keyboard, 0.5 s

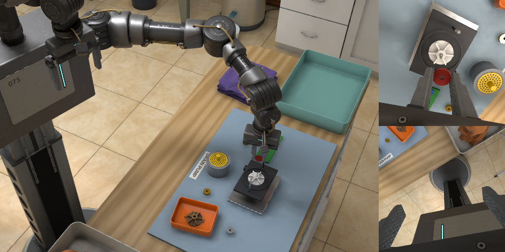R -285 808 966, 0 100 0, -73 0 -69, 110. L 221 1245 1065, 0 100 1, -96 0 29, 24. Base. Camera 2281, 0 72 70, 100 1 0

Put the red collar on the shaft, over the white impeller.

L> f53 s2 x5
